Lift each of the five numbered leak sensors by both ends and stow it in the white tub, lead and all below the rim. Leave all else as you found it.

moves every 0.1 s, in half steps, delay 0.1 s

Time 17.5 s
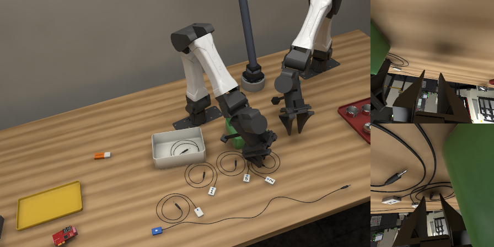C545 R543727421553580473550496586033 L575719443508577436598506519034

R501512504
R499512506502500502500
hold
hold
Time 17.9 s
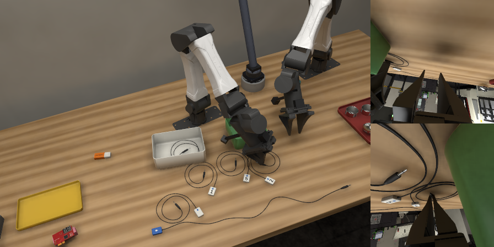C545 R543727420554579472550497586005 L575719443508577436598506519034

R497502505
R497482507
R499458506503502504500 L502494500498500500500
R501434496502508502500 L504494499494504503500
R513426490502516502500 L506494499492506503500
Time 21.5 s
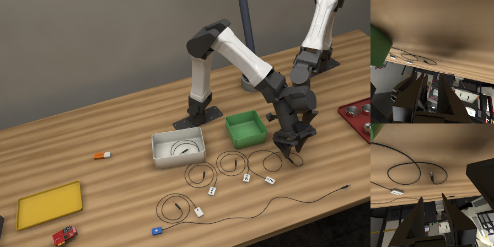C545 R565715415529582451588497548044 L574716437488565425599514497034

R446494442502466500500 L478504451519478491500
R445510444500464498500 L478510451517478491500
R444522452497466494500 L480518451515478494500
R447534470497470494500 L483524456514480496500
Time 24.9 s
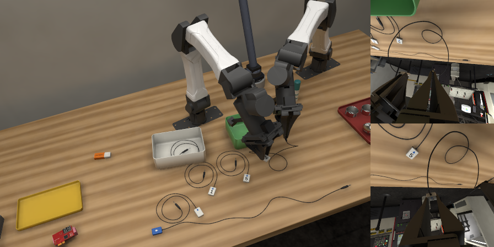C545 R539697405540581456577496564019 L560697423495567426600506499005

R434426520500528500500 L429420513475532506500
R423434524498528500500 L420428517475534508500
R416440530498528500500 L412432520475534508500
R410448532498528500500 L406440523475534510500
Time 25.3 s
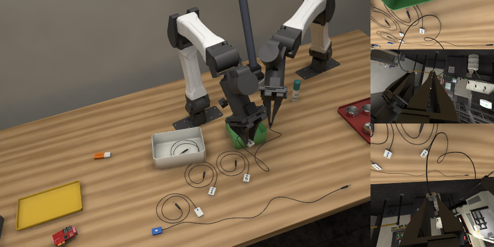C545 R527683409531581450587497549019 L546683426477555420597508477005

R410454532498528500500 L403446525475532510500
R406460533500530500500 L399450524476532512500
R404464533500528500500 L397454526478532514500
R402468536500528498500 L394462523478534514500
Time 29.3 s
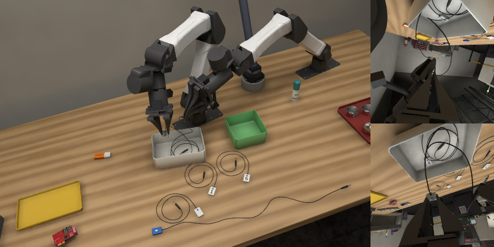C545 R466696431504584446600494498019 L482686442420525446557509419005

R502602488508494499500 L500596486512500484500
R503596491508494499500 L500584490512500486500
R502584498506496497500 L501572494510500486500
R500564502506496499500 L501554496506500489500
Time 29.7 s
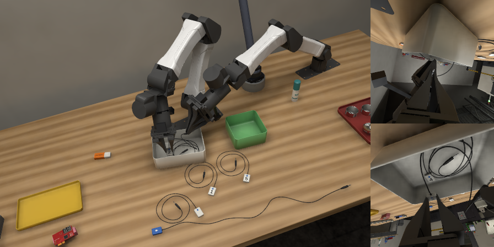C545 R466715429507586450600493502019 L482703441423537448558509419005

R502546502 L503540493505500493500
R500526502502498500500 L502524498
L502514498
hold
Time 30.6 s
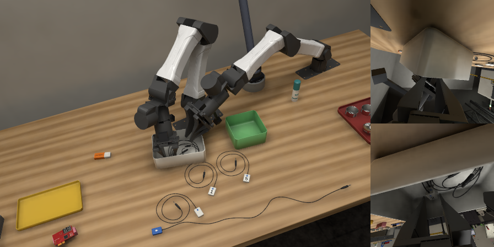C545 R466722429508587452600493503034 L482709441424542450558509419034

R502478500 L502484498500500500500
R500436500502502500500 L502442498498500502500
R504410497 L516418498498498502500
R515416494500500502500 L536416498500494500500
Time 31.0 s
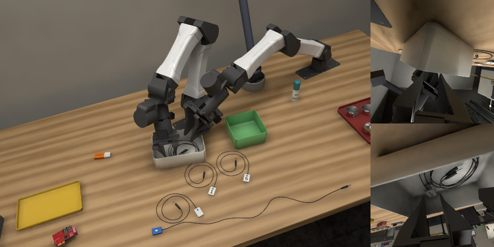C545 R467718429508588453600492503034 L482705441424541449558509419034

R534440495504498501500 L559428499503488495500
R544456495506496501500 L579444498505484493500
R552468494506496501500 L597466499507480493500
R561478490507498503500 L609488499509478491500
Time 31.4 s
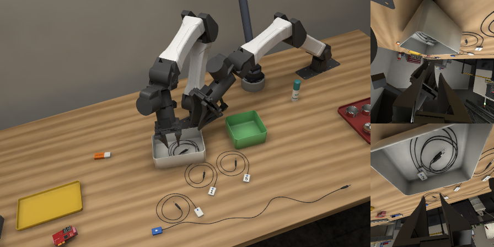C545 R472705428508589455600493504034 L492693440429544446564508423034

R567488489507498503500 L615504500510474488500
R571498489507496503500 L617512500512472488500
R573506490507496505500 L617520500515472490500
R575512488509496505500 L617522500515472490500
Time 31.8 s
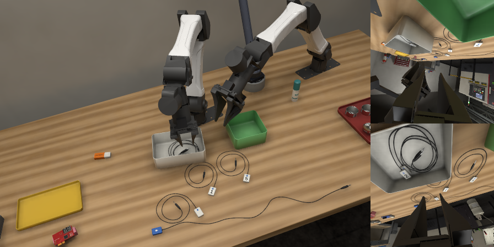C545 R487703426508591460600494507034 L517694440444555438578508437034

R575520488509498503500 L617526500515470490500
R573526490509498503500 L615526498513470490500
R573532490507496503500 L615530498515472492500
R568538493507496505500 L613534500515472494500
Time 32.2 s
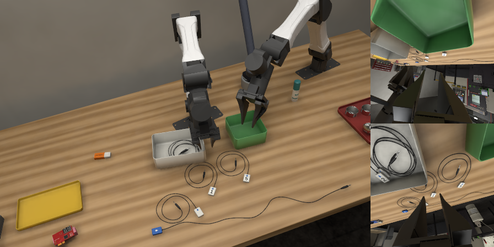C545 R500706424507594465600496509034 L536699439459563434588507452034

R564542496507498505500 L612538505515472494500
R559544499509498503500 L611542509513474494500
R553544502509498503500 L605544510511478494500
R547542501507498503500 L601546510512480496500
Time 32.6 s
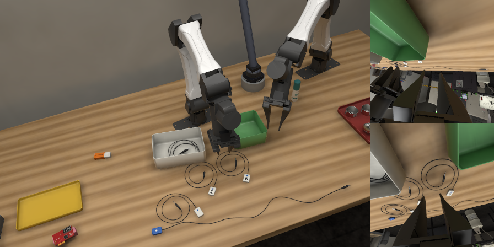C545 R513713423506595470599497511034 L558707439474571435595507469034

R541538502 L590542508510482498500
R531534501504500501500 L576536506506486499500
R521524503 L551524504504490499500
R509514503502500502500 L525510502
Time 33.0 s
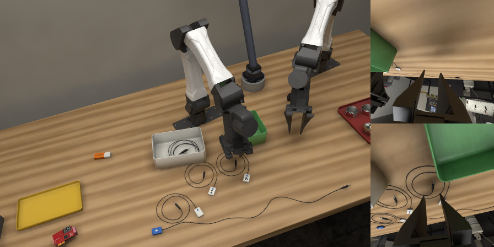C545 R521720423505596473599498512034 L576716441483576438598506481034

L508498499
hold
hold
R498520498500500502500
R495536497499500504500
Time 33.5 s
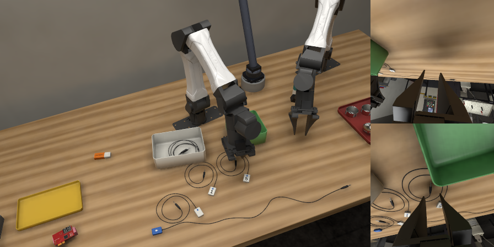C545 R522722423505596474599498512034 L579718441485577438598506484034

R498538500
R498528500
R500516498
hold
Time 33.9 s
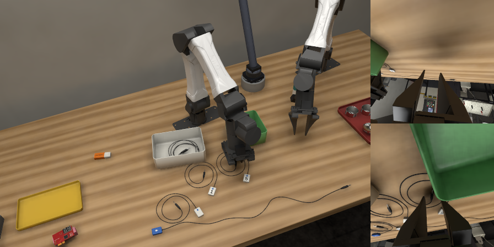C545 R521728423504596474599499512034 L579718441485577438598506484034

hold
R500508500500500502466
hold
hold
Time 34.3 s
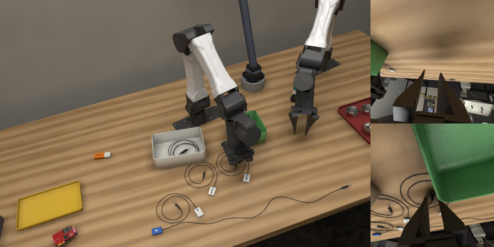C545 R521728423503596474599500512012 L579718441485577438598506484034

hold
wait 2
R502498500
R502480500
R514462500500500498500 L502496498496504503500
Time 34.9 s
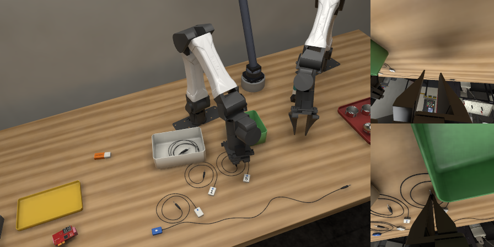C545 R521727423502597475599500511005 L579718441485577438598506484034

R540454496495504497500 L503496493494510503500
R570456493491508497500 L506496489492516503500
R592464494490510500500 L508496485493520505500
R603478496490512500500 L509496482491524506500
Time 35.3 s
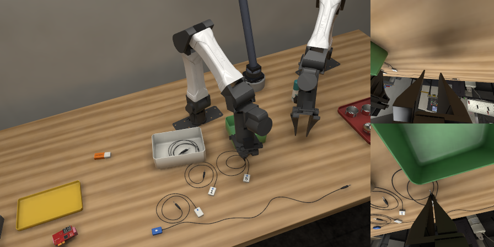C545 R530719422503596471600499508005 L580718440479575437597507476034

R609492497490514500500 L509494482489526506500
R609504497490514502500 L509494482489526508500
R607516497492514501500 L509496482491526507500
R599528499492512501500 L509494482491524507500
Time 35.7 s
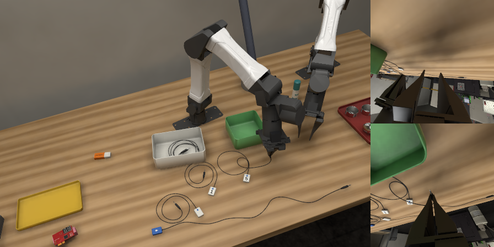C545 R552718421500593464600499499005 L582718437465570438591509459034

R583538501492510501500 L508498485493520505500
R557542501 L507504491496512503500
R530540499 L503506495
R512530498 L502504498500502500500
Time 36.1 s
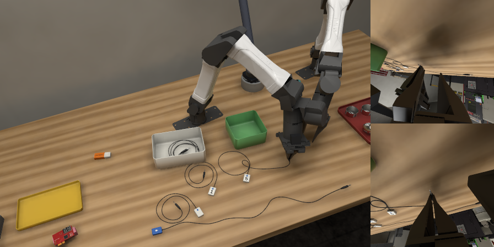C545 R566725421498592461600500493005 L583717434456567439585510449034

hold
hold
hold
R500506500498502500539
hold
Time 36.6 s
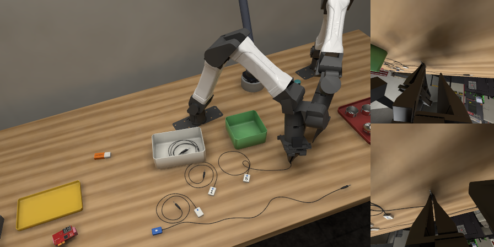C545 R566727421498592461600499493005 L583717434456567440585510449034

hold
R494506503
hold
hold
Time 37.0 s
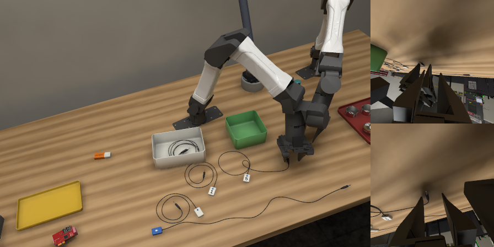C545 R568727421500591460600497493044 L583717434456567440585510449034

R490494504
R490474504
R481456497499504504500 L495500493500498500500
R467450483494510501500 L488498486502490500500
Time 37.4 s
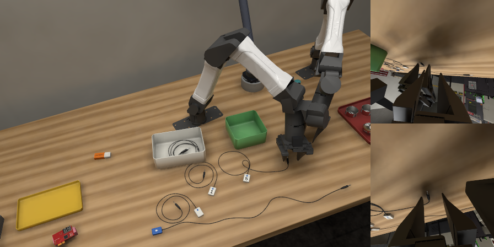C545 R567726421498592461600499493044 L583717434456567440585510449034

R445454472492516499500 L482496478506480497500
R425464459490524500500 L472496476507474495500
R408480458488528502500 L465500473509472494500
R402492459488532504500 L461504472509468494500
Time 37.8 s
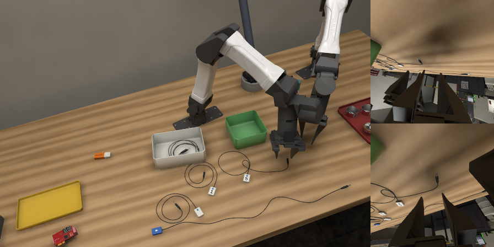C545 R557718416494590457598499483044 L580716431464569437591509459034

R403502461489532506500 L457510472509466494500
R409508462488530504500 L455516473511466494500
R416516471488526504500 L458522476511470494500
R430524481488522504500 L464526479508476497500
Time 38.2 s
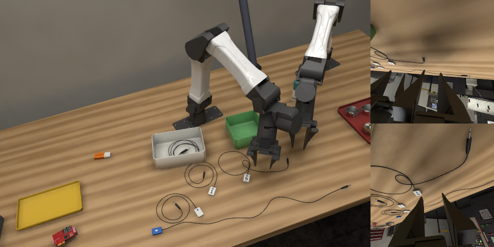C545 R539718408481586453593500463044 L572717425481574435598508481034

R452524489490516504500 L474524488506484497500
R475514494 L487514494504492497500
hold
hold
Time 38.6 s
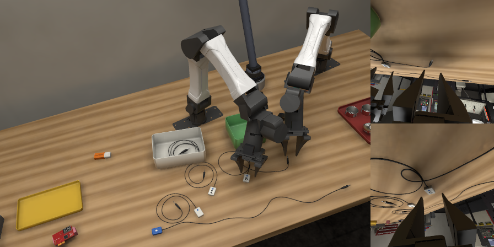C545 R529722406474583451588500453044 L567721422491576436600506493034

hold
R493512497 L489520498
R489526496 L483536497
R489532498 L487540496
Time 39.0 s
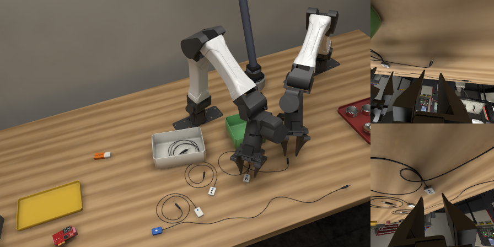C545 R528723405474583451588499453044 L566722422491576436600506493034

R496528499 L493530497
R498520500 L498518498500498500500
hold
hold
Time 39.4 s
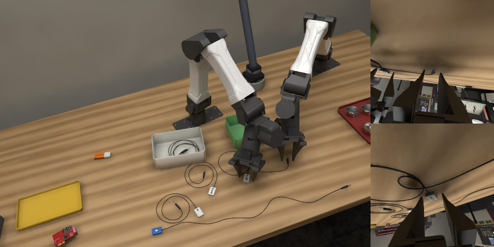C545 R527727405474583450588499453044 L564726421491576436600507493034

R498508500500500500460 L500512502502500498466
R498508500500500502460
R504508499500500498467
R502508498
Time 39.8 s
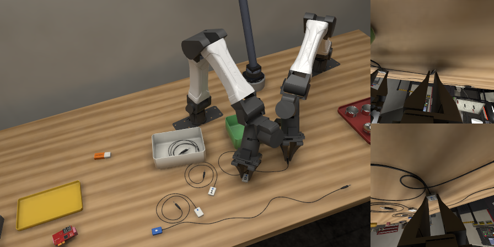C545 R527727406473582450588500453019 L565726421491576436600506494006

R502506498 L498510502
R504490499 L498494502502500500500
R504470497 L499474504
R502444500500498498500 L493444505498504500500
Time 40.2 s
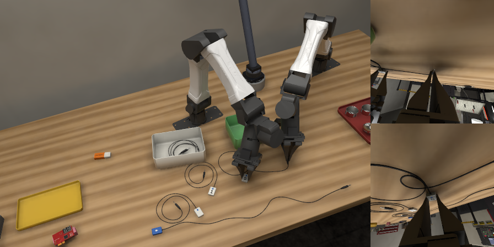C545 R526727405473583450588500453019 L565726421492576436600506494005

R500422500497494496500 L486416504492508501500
R492408503495490497500 L480392501486514504500
R485406504496486499500 L474382502483518505500
R477406510496484501500 L469380507479520505500
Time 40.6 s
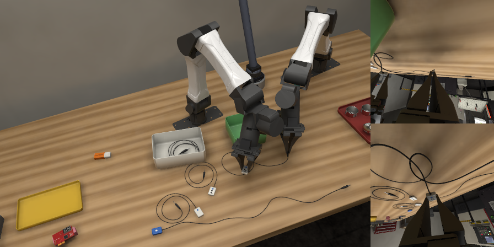C545 R526714406476582449590499456019 L563714422488575435599506489005

R474406514496482503500 L463382510479522505500
R468406517494482501500 L455388513479526505500
R462404518494480501500 L448390514477528506500
R457406521494478501500 L440394518477528508500
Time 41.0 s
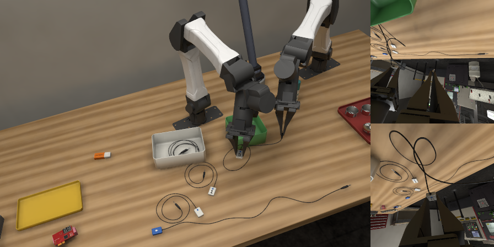C545 R521696408481580444594499467019 L556692423476565428596507474005

R455412523494476501500 L430396519475530510500
R449420526492476501500 L420404521476530512500
R446422529492474501500 L413412524474530514500
R444428531492474499500 L409422525476530514500
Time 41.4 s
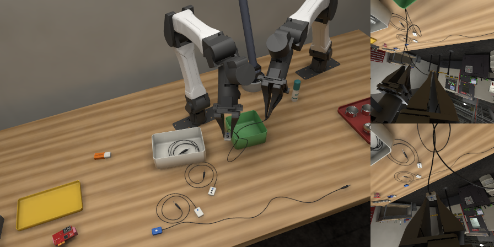C545 R512679412489578438598499482019 L543675427458552426589506454005

R442432531492474499500 L405430525476530516500
R442440533492476501500 L400438524476530516500
R442446533492476501500 L400450524478528516500
R442452533492476499500 L402464523482526515500
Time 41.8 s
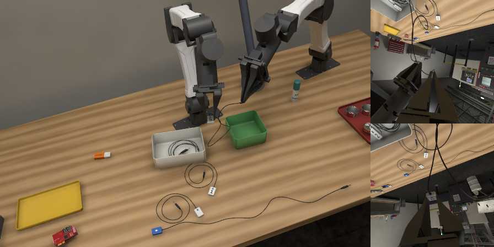C545 R501666418500574433600499499019 L525661432439535429577506437005

R444456533492478499500 L408472523486526514500
R450460530494480499500 L416476521488524512500
R458466527494480499500 L424478520488520512500
R465474522494484499500 L438482518489516510500
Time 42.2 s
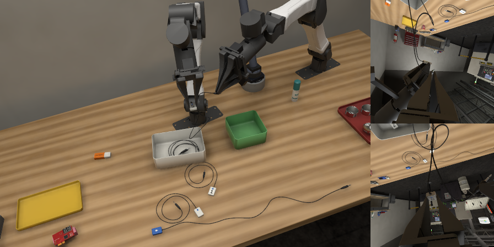C545 R490658424510571430599499513019 L508655436425522437565506424005

R475482518496488499500 L452486514491514507500
R485490510 L471490507
R495496505498496500500 L486496502496504503500
L494498501498502502500
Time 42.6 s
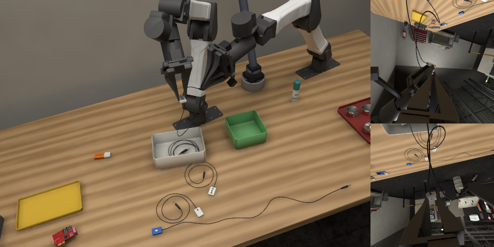C545 R484654427516569429598499521019 L498652439419515443558505419005

hold
hold
hold
hold
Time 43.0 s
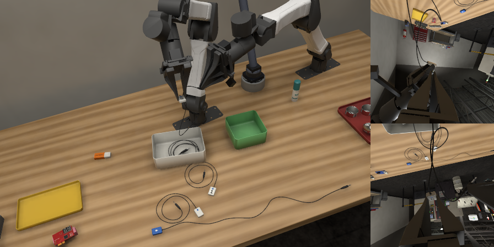C545 R484654427516568429598500521019 L498651439419514443558505419005

hold
hold
hold
hold
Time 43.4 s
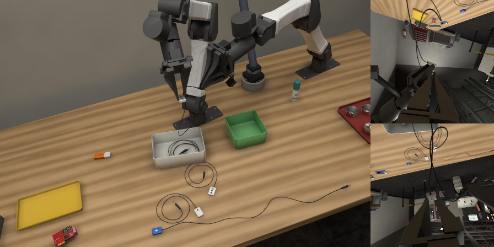C545 R484654427516568429598500521019 L498651439419514443558505419005

hold
R479522495502498500500 L473524494502502498500
R458550488504496499500 L451546487
R453578487504496497500 L447572484505502495500
